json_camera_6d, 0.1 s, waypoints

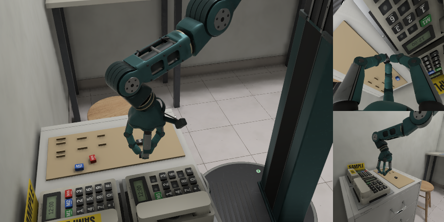R -59 108 896, -9 85 52, -79 26 -56, 14, tips 0 -16 152, 11 6 150, -16 9 153. Base. Camera 696, 0 -81 -58
{"arm": {"position": [-0.059, 0.108, 0.896], "rotation": [0.612, 0.459, -0.644, -0.785, 0.260, -0.562], "gripper": 0.014, "thumb": [0.000, -0.016, 0.152], "index": [0.011, 0.006, 0.150], "middle": [-0.016, 0.009, 0.153]}, "base": [0.000, 0.000, 0.000]}

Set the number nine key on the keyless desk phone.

{"arm": {"position": [-0.049, 0.113, 0.888], "rotation": [0.807, 0.361, -0.468, -0.584, 0.364, -0.726], "gripper": 0.000, "thumb": [0.000, -0.013, 0.151], "index": [0.011, 0.006, 0.150], "middle": [-0.012, 0.006, 0.151]}, "base": [0.000, 0.000, 0.000]}
